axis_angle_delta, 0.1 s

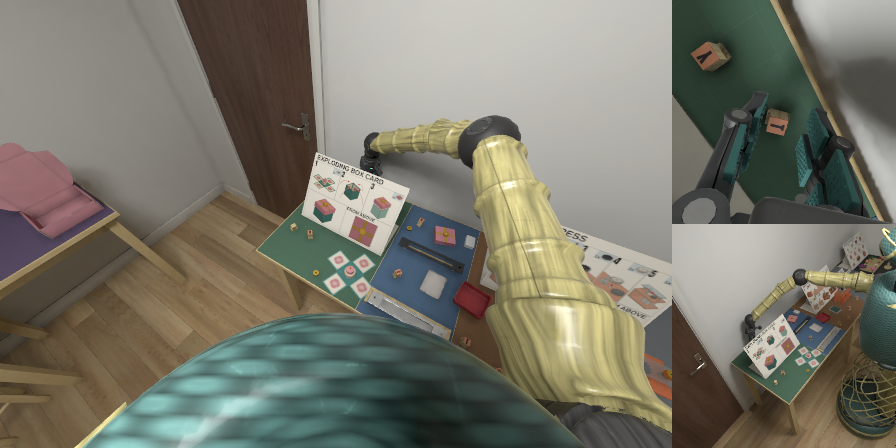R 996 -133 80, 16 4 -99, 24 -97 0, 40. Base. Camera 126 1 819, 62 1 -78, 2 -100 0

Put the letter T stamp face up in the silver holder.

position: 0.5 0.5 0.1; rotation: 0.04 -0.42 0.91 1.3
base: 0.0 0.0 0.0
